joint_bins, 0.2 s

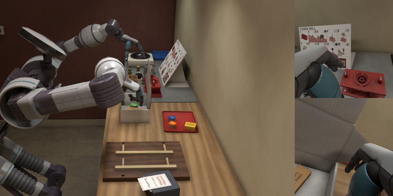R joints 150 33 -96 131 71 -90 114, 605 17 135, 5 11 -99, 97 -23 3, 54, tips 21 7 153, 21 108 155, 9 54 92. L joints 124 91 -60 113 81 -79 60, 647 532 246, 18 -30 -94, -86 -51 -1, 119, tips 22 14 152, 30 -130 154, 6 -130 154. Torso joints 285. Base. Camera 521 -1605 866, 9 91 -40, 100 -9 3

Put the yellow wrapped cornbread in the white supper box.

126 152 125 132 122 137 114 116 128 128 128 128 128 128 128 128 128 128 128 128 128 128 128 128 255 128 128 128 128 128 128 128 128 128 128 128 128 128
